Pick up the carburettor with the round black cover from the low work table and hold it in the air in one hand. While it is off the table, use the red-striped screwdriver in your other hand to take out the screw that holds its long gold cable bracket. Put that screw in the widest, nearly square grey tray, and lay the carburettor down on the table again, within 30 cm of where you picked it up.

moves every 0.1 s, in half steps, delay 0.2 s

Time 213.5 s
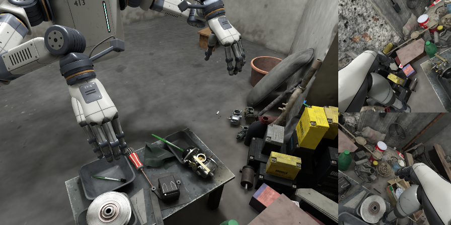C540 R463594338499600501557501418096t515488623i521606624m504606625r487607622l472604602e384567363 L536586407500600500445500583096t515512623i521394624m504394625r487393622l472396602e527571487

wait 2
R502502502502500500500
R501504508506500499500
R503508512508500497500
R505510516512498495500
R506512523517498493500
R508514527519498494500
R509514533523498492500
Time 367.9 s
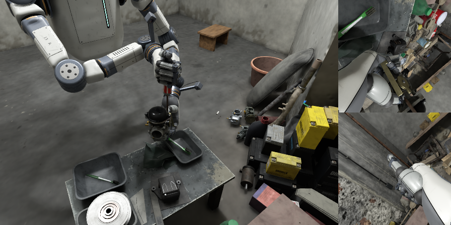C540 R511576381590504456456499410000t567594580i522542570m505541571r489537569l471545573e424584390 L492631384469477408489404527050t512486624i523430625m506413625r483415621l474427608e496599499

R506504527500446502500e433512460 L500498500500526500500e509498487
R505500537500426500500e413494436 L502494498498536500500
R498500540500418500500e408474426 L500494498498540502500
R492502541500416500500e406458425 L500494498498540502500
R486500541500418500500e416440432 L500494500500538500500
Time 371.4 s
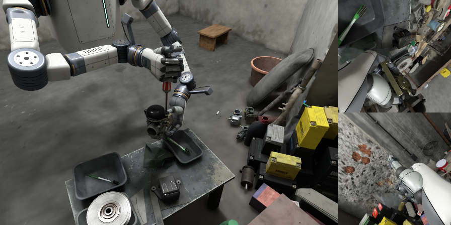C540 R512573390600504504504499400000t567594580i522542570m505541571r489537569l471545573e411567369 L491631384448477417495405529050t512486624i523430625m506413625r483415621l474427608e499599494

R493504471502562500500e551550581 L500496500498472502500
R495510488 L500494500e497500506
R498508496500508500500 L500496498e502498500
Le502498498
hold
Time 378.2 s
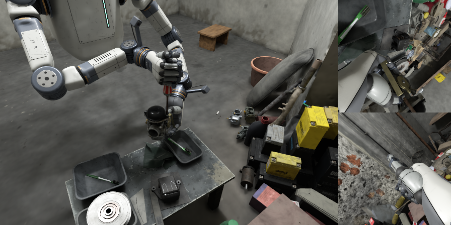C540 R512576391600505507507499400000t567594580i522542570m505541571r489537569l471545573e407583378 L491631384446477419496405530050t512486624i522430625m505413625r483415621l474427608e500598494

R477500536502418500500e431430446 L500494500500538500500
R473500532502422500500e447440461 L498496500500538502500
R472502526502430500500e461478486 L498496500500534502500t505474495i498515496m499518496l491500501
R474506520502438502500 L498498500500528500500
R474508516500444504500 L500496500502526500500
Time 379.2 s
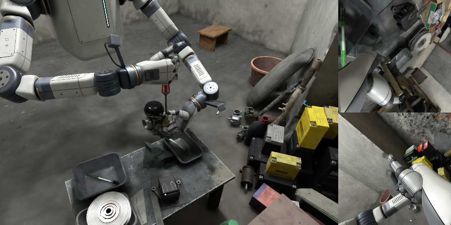C540 R496576407522506597598499478000t567594580i522542570m505541571r489537569l471545574e395580372 L489631386409477467515405527050t512486624i523429625m505413625r483415621l473426609e507592466

R476492498502460502500 L502492500500520500500
R492488499
R498484500502498504500
R506484501502510504500 L504502502502494500500
R524490502502542502500 L504502502502480500500
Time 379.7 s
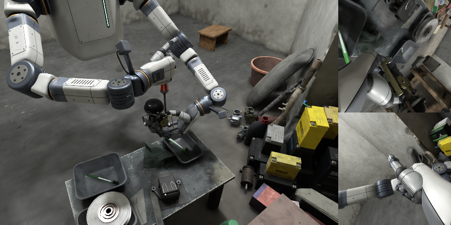C540 R490574407489505599599499511000t567594580i522542570m505541571r489537569l471545573e406576372 L489630387405477481518405525050t513486624i523430625m505413625r483415621l473426609e507588455

R536496501502568502500 L502502500502466500500
R536496497500574502500e423506489 L500500500502464502500t503474496m500518497l493501500
R533496493500570500500e442478479 L500498500500466502500
R529496491500564500500 L502498500500470502500
R525494490502556498500 L502498500500476502500r507508499
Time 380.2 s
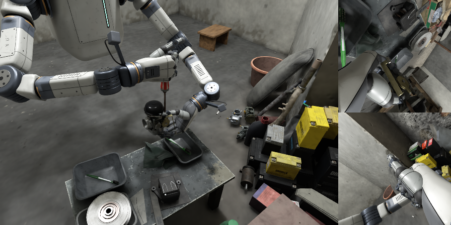C540 R500574406539506592592500461000t567594580i522542570m505541571r489537569l471545573e391578370 L489631386413477457511405528050t512487624i523430625m505414625r483416621l474427609e507594473

R521492488502550496500e516404459 L500498500500478500500
R520494482500552498500e533414471 L498500500502476500500
R523500472500564500500e545462492 L500498500500470502500
R525504470500574500500e559508511 L500498500500466502500
R521504466498580502500 L500500500500462500500
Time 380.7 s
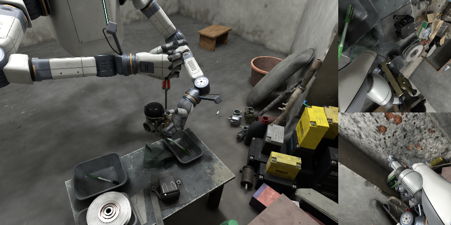C540 R507572401580503560560499420000t567594580i522542570m505541571r489537569l471545573e396561363 L490631385426477437504405530050t512487624i523431625m505414625r483416621l474427609e504597485

R517502463498582502500 L500498500500460500500
R513500463500582500500 L500498500500462500500
R507498463500582498500e581582580 L500498498500462500500e493496534
R499498464500576498500e564588592 L500498498500464500500
R495500463502570500500e556570593 L500498500500466500500
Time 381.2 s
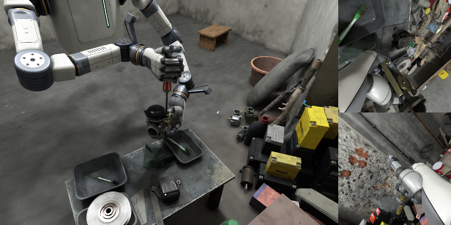C540 R512573390600504498498499400000t567594580i522542570m505541571r489537569l471545573e413569371 L491631384451477416494405529050t512487624i523431625m505414625r483416621l474427609e499598495

R496504476502550500500e542538568 L500496500498476502500
R497508490500524500500
R498506496
hold
hold
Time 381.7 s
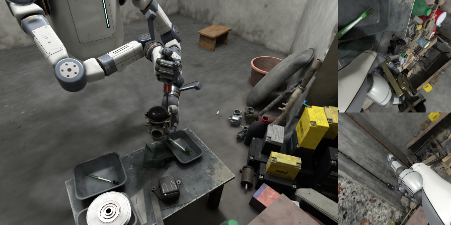C540 R511574382590505456456499410000t567594580i522542570m505541571r489537569l471545573e425583389 L492631384469477408489405528050t512487624i523431625m505414625r483416621l474427609e499597499

R500500502
R500504502
R500510502
R500510500
R500506502500496500500 L500496500500502500500
R503504512502476500500 L500496498500512500500
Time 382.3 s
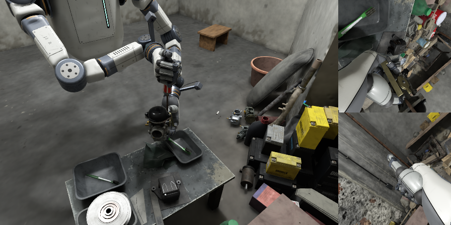C540 R511575382590505456456499410000t567594580i522542570m505541571r489537569l471545573e425584390 L492631384469477408489405528050t512487624i523431625m505414625r483416621l474427609e499597499

R504504522502454500500e443514469 L500496498500522500500e511496489
R503502528500440500500 L500496498500528502500
R499502536500430500500 L498496500500534502500
R494502540500422500500 L500494498498538500500
R488502541500418500500e414446430 L500494500498540500500
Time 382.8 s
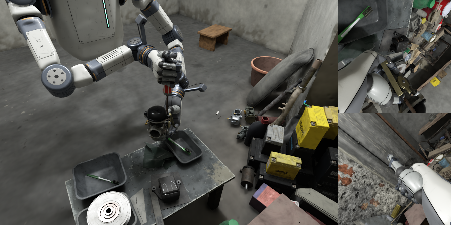C540 R512576388599505489490499401000t567594580i522542570m505541571r489537569l471545573e411584380 L491631384454477414494404529050t512487624i523430625m505414625r483416621l474427609e501597496

R482500539502418500500e424432435 L500494500500540502500
R477502534502420500500e436430450 L498496500500538502500
R471502530502422500500e449446467 L498496498500536500500
R472502524502432502500e459492492 L500496500500532500500
R474504518502440504500e472550522 L498498500502528500500
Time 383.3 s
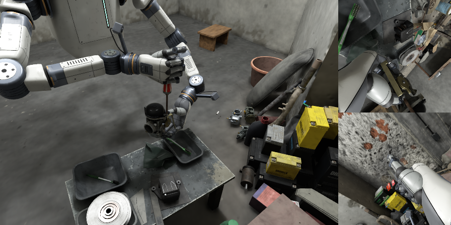C540 R508575401581504559559498419000t567594580i522542570m505541571r489537569l471545573e393569366 L490631385426476437505405530050t512487624i523431625m505414625r483416621l474427609e505596483

R475508514502444504500e490574539 L500498500502526500500
R473510510502444504500e513558535 L500498500502528500500
R467504509502438502500 L500494498500530502500
R463502505502432502500 L500494498500532502500
R460502500502424502500 L502494498500536502500
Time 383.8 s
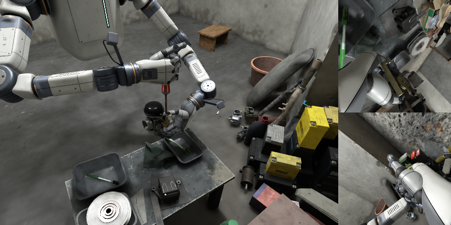C540 R500576406542505591591499458000t567594580i522542570m505541571r489537569l471545573e391580372 L489631386412477457511405528050t512487624i523430625m505413625r483415621l474427609e507594473

R466498499502438502500 L502494500500528500500
R482490498502468502500 L502494500500514500500
R494486499 L502496502
R500484500
R510486501502520504500 L504502502502490500500
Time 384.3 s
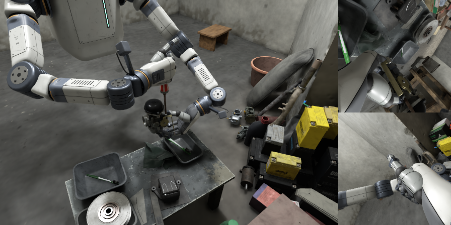C540 R490575407490505599599499511000t567594580i522541570m505541571r489537569l471545573e406577373 L489630387405477481519405525050t512487624i523430625m505413626r483416621l474427609e507588455

R528492502500552502500e435512490 L502504500502476500500
R536498501500570502500 L502502502502466500500
R534496499500572500500e431500490 L502498502500464502500
R533496495500568500500e449476481 L500498500500468502500
R527496492500560500500e473448469 L500498498500472502500
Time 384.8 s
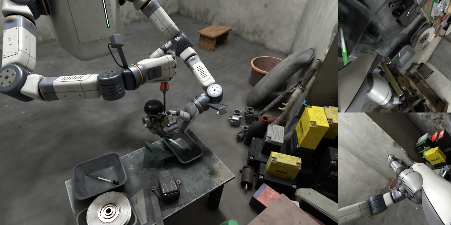C540 R497573406526505596597500474000t567594580i522542570m505541571r489537569l471545573e393579371 L489631386410477464513405527050t512487624i523431625m505414626r483416621l474427609e508593470

R521494492502550498500e498420460 L500498498500476502500
R517492489500546496500e522400460 L500498500502480500500
R520498480500552500500e537416473 L500498500502478500500
R522498474500564500500e549470496 L500498500500470502500
R525504470498574502500e563508512 L500500500500464502500
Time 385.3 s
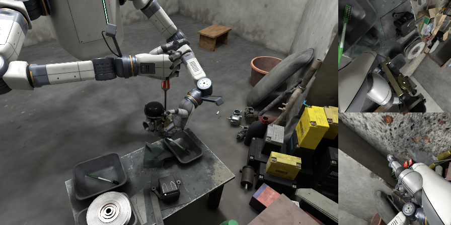C540 R504572404565504576576500435000t567594580i522542570m505541571r489537569l471545573e391564364 L489631385420477445507405529050t512487625i523430625m505414626r483416621l474427609e506595480

R523504468498580502500 L500500500500462500500
R519500464500582500500 L502498500500460500500
R512500461500582498500e585574564 L500498500500460500500
R505498462500580498500e573590583 L500498498500462500500
R499500468500570500500e558582588 L500498498500468500500e502490520
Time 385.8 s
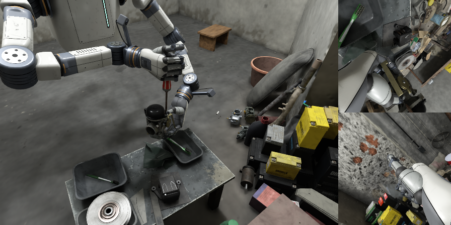C540 R511573393598505519519499402000t567594580i522542570m505541571r489537569l471545573e409566368 L491631384442477422498405530050t512487625i523431625m505414626r483416621l474427609e501597493

R497500470500562500500e551558581 L500498500500472502500
R496502474500550500500 L500496500498478502500e497500510
R497506486502528500500 L500494498498488502500
R498506496
R500504500500502498500
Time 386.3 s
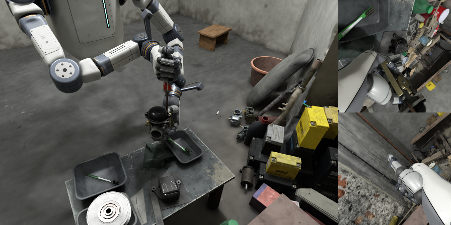C540 R511573382590505458458499409000t567594580i522542570m505541571r489537569l471545573e425582388 L492631384468477408489405528050t512487625i523431625m505414626r483416621l474427609e500596499

L500498500
hold
hold
R498502500
R498504498
R498506498
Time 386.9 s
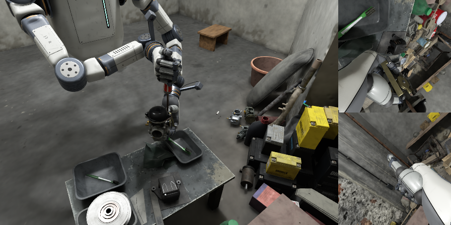C540 R511574382590504456456499410000t567594580i522542570m505541571r489537569l471545573e425583389 L492631384469477408489404528050t512487625i523431625m505414626r483416621l474427609e500596499

R500506500
R500506500
R500506502500496502500
R501506510500478502500e471514489 L500498500500510500500
R504504518500460500500e448516475 L500496498500520500500
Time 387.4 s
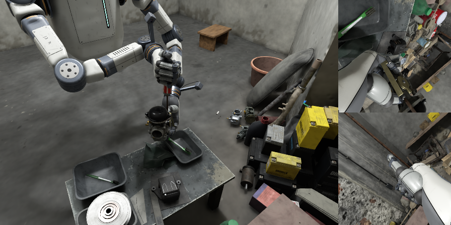C540 R511576381590504456456499410000t567594580i522542570m505541571r489537569l471545573e424583389 L492631384469477408489404528050t512487625i523430625m505414626r483416621l474427609e500596499

R504500522500450500500e441502459 L500494498498524500500
R501500530500438502500e431486444 L500494500498530500500
R499502536500426500500e416470432 L500496500500536500500
R490502539500418500500e410454430 L500496498500538502500
R484502539500418500500e417440436 L498496500500540502500
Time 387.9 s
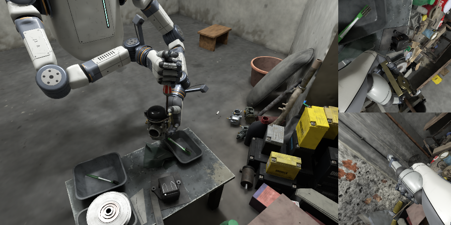C540 R512576388599505491491499400000t567594580i522542570m505541571r489537569l471545573e413584381 L491631384453477415494405529050t512487624i523430625m505414626r483416621l474427609e502596496

R479500534500418500500e430432448 L498496500500540500500
R475498532502420500500e445438461 L500496500500538500500
R472500526502426502500e457474484 L500496500500534502500
R474504520500438504500 L498496502500528502500
R477506514500444504500e483570535 L498498500500526500500
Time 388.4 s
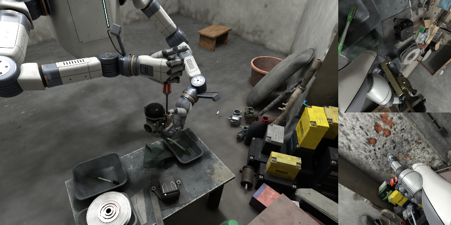C540 R508575400580503560560499420000t567594580i522542570m505541571r489537569l471545573e393569366 L490631385425477438505405530050t512487625i523431625m505414626r483416621l474427609e506595484

R475508510500444504500e504570541 L500498500500526500500
R469508507500440504500e528538527 L502498500502528500500
R465504507500436502500e547508510 L502494500500532502500
R464502501502428502500e570486502 L500494500500536502500
R464498497502430502500e582470499 L500494500500534500500
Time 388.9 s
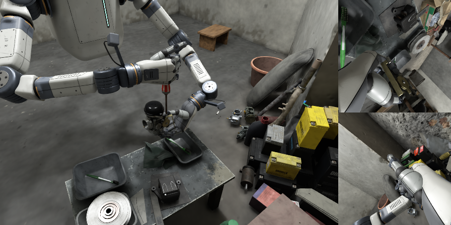C540 R499576406535505594594500465000t567594580i522541570m505541571r489537569l471545574e392580372 L489631386411477460512405527050t512486625i523430625m505413626r483416621l474427609e508593471

R476492498500456502500 L502494500500520500500
R490488499
R498486500
R504484498500508502500 L502502502500496500500
R520490500500538502500 L502502500500482500500
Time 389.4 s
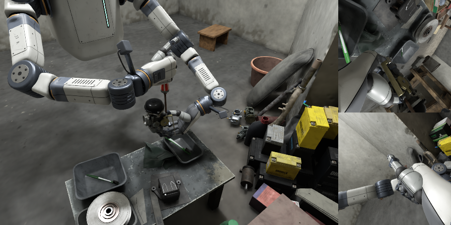C540 R490574406489505599599499511000t567594580i522541570m505541571r489537569l471545574e407576372 L489630387405477481519405524050t513486625i523431625m505414626r483416621l474427609e508588455

R534498501500566502500 L500502500502468500500
R534498497500574500500e422510491 L500498502502464500500
R533498495498570500500e441484483 L502498500500466500500
R529498493498562500500e464462475 L500498500500470502500
R523494492500552498500 L500498500500476502500
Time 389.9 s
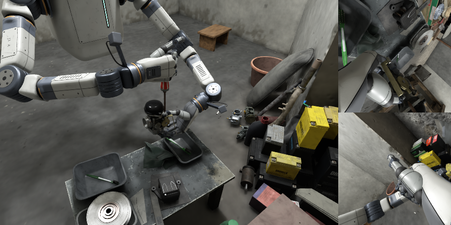C540 R499573406534505594594500466000t567594580i522541570m505541571r489537569l471545573e391578370 L489631386411477460512405528050t512487625i523431625m505414626r483416621l474427609e508593473

R517494489502544496500e510412461 L500498500502478500500t502473495r506508499l494501500
R515496485500544498500e525416470 L500498500502480500500
R520500478500556500500e535454487 L500498500500474500500
R524500474498568500500e546504506 L500498498500468500500
R523504470498576502500e562534522 L500500500500464500500
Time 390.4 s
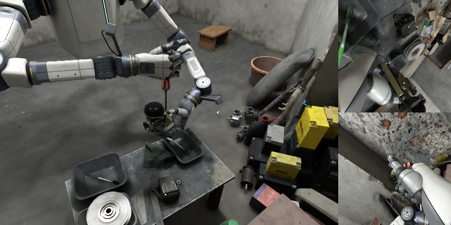C540 R506572402572504569569499428000t567594580i522542570m505541571r489537569l471545573e394561363 L490631385422478441506404529050t512487625i523431625m505414626r483416621l474427609e506595484

R519502466500578502500e577544535 L500498500500462500500
R513500463500580500500e588550548 L500498500500462500500
R509498463500584498500e588572572 L500498498500462500500
R503498466500574498500e571580585 L500498498500466500500
R499498472500560498500e551568581 L500496500500472502500
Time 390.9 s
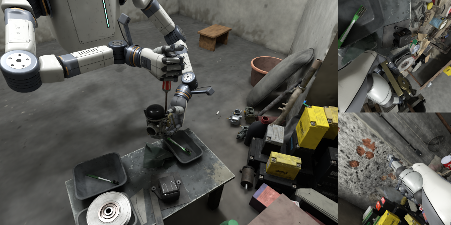C540 R511573392599505513513499401000t567594580i522542570m505541571r489537569l471545573e409569370 L491631384445478420496404529050t512487625i523431625m505414626r483416621l474427609e503596494

R496500476500552500500e546544568 L500498500500476502500
R496502480500544500500 L500496498498480500500
R497504488500526500500 L500494498498488502500
R498506496
hold
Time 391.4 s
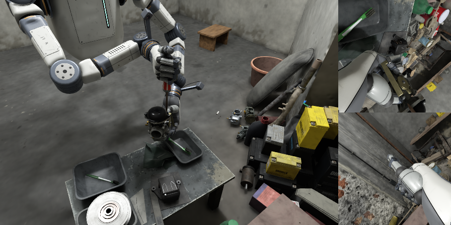C540 R511573382591505460460499409000t567594580i522542570m505541571r489537569l471545573e424583388 L492631384467478408488404527050t512487625i523431625m505414626r483416621l474427609e503595498

R500502500500500498500
R500500500
hold
hold
R500496502
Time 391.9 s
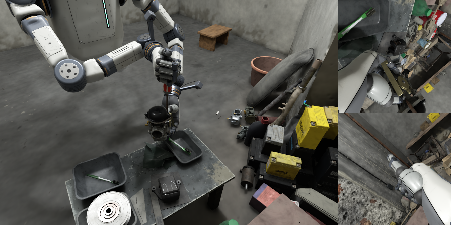C540 R510574381590504456456499410000t567594580i522542570m505541571r489537569l471545573e425584389 L492631384469478408489404527050t512487625i523431625m505414626r483416621l474427609e502595499

R500486502
R502474500
R502458500
R500446502
R494430499498496504500e512468481
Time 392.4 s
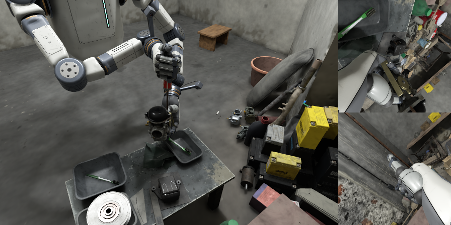C540 R511570381590504456456499410000t567594580i522542570m505541571r489537569l471545573e425583389 L492631384469478408489404527050t512487625i523431625m505414626r483416621l474427609e502595499

R486424495495492506500e501458464
R471456487489484507500e462486456
R455500482483476511500e418522454
R446530479479470514500e390526450
R444538479479470514500e382508447
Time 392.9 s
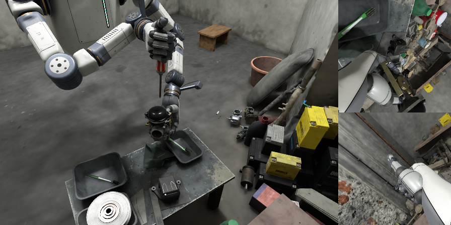C540 R505557380594507466467490406000t567594580i522541570m505541571r489537569l471545573e419579380 L492631384469478408489404527050t512487625i523431625m505414626r483416621l474427609e502595498

R444540479481470514500e380490453
R446540479481470514500e379478461
R446540479481470514500e380468471
R446540479481472514500e383462482
R446540479481472514500e388458492
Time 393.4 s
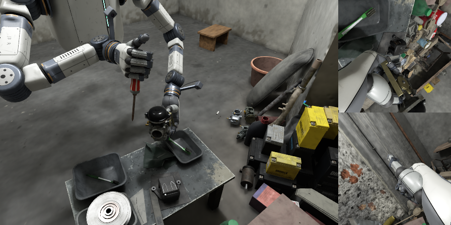C540 R490568375598515492497469405000t567594580i522542570m505541571r489537569l471545573e387576369 L492631384469478408489404527050t512487625i523431625m505414626r483416621l474427609e502595499

R448540479481470512500e398456501
R451542482481470514500
R457542488481470514500
R462544497481470514500
R466548503479470514500
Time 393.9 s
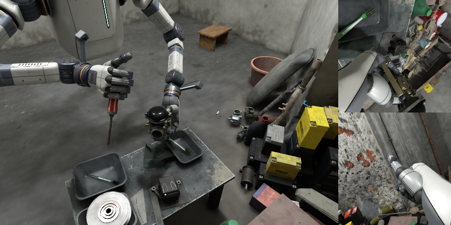C540 R477579371595528514526454415000t567594580i522542570m505541571r489537569l471545573e361565370 L492631384469478408489404527050t512487625i523431625m505414626r483416621l474427609e502595499

R471550507479470514500
R473552510480470516500
R475550512481472514500
R477550512481472514500
R477550512481470514500
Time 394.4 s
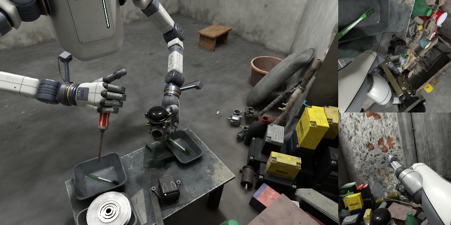C540 R469592374585543531552446433000t567594580i522542570m505541571r489537569l471545573e354563373 L492631384469478408489404527050t512487625i523431625m505414626r483416621l474427609e502595499

R477548512479470514500
R477550514479470514500
R478550516481470514500
R477550514481470514500
R477548514481470514500e530478481
